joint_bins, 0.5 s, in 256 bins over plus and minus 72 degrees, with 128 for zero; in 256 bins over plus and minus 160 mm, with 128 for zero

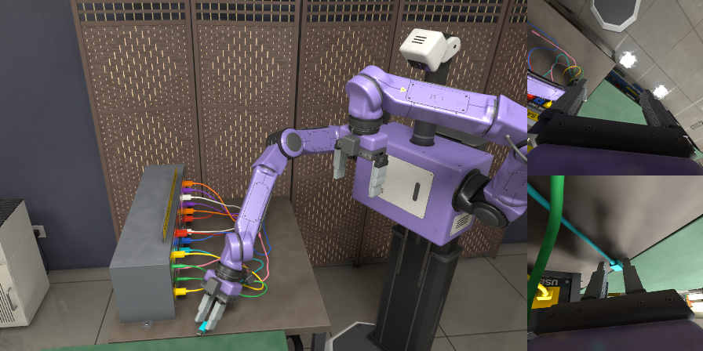R joints 105 4 31 62 -67 -23 52, 729 -95 19, 59 14 -79, -24 97 -1, 29. L joints 151 23 65 88 4 -120 97, 417 75 409, 0 0 -100, 0 100 0, 94. Torso joints 751. Camera 1051 575 821, -53 -71 -46, -81 59 1

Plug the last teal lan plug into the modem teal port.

131 128 127 132 128 129 131 0 128 128 128 128 128 128 128 255 128
